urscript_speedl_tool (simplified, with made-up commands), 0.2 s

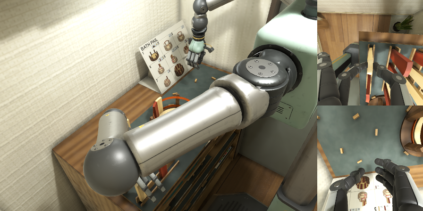R 166 752 1119, 0 100 0, -69 0 -72, 24, tips 0 -22 145, 23 20 146, 0 20 146, -23 20 146. L -115 817 462, 9 99 -8, -76 12 63, 6, tips 0 13 144, 23 -97 134, 0 -10 146, -23 -100 132. Base. Camera 951, -4 68 73, 100 5 0

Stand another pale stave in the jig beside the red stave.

right: speedl(in_tool([0.000, 0.000, 0.000, 0.00, 0.00, 0.00]), a=5)
right: rq_move(206)
right: set_thumb([0.000, 0.000, 0.000])
right: set_index([0.000, 0.000, 0.000])
right: set_middle([0.000, 0.000, 0.000])
right: set_ring([0.000, 0.000, 0.000])
left: speedl(in_tool([-0.002, -0.003, -0.135, 0.00, -0.01, -0.02]), a=5)
left: rq_move(255)
left: set_thumb([0.000, -0.008, -0.004])
left: set_index([0.000, 0.022, 0.020])
left: set_middle([0.000, 0.009, -0.007])
left: set_ring([0.000, 0.014, 0.012])
set_base([0.000, 0.000, 0.00])
